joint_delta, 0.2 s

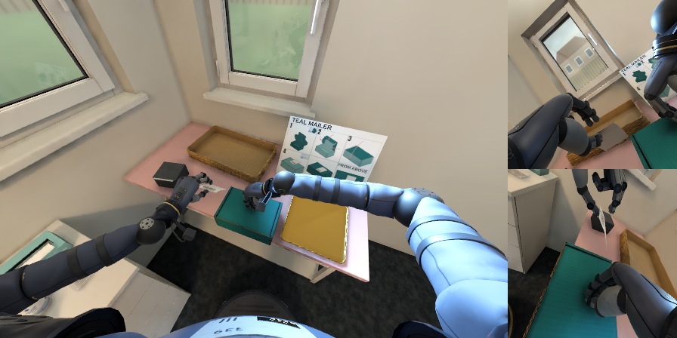R joints 62 29 -90 99 57 -45 21, 468 22 858, -10 3 -99, 56 83 -3, 0, tips 15 43 123, 21 54 125, 4 49 124, -13 51 121, -28 53 109. L joints 6 63 -44 126 134 30 -82, 488 188 960, 65 -28 -71, -66 24 -71, 19, tips 15 -30 124, 24 -63 125, 6 -63 125, -10 -40 66, -22 -39 60. Torso joints 753. Base. Head 2 48. Camera 128 3 1463, 67 2 -74, 3 -100 0

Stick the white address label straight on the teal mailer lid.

R509499502463541513453500t500502499i500499500m500501501r500501500l500501500 L502499499499502499499500t500500500i500500500m500500500r500500500l500500500 B500500500 E501500
